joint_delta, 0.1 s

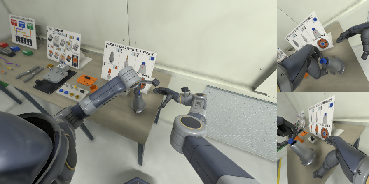R joints -32 65 99 37 -13 -78 -42, 578 108 115, -43 73 -53, 86 50 0, 96, tips 15 -21 118, 21 115 119, 4 116 120, -13 116 116, -28 113 96. L joints 46 50 -70 106 21 -93 50, 521 210 189, -1 0 -100, -97 -26 1, 10, tips 17 -29 107, 18 -63 108, 6 -45 63, -10 -43 56, -22 -41 51. Torso joints 659. Base. Head 23 48. Camera 108 32 698, 61 26 -75, 39 -92 0

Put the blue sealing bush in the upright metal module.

R500500500499500500500500t500499500i500500500m500500500r500499500l500500500 L503493495497492510502490t500496498i501506497m500500499r500500500l500500500 B500500500
